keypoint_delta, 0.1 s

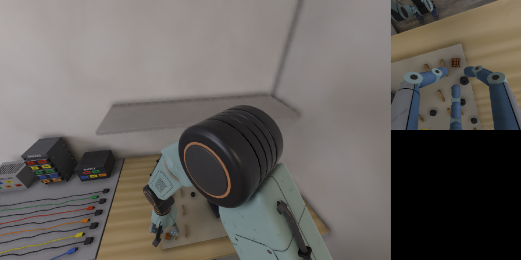R -112 666 284, -1 100 0, -81 -1 58, 36, tips 0 -26 146, 22 13 146, -22 13 147. Base. Camera 734, 0 56 83, 100 0 0

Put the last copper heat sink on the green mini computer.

R500505500504501498497501503t500501500i500500500m500500500 B500500500
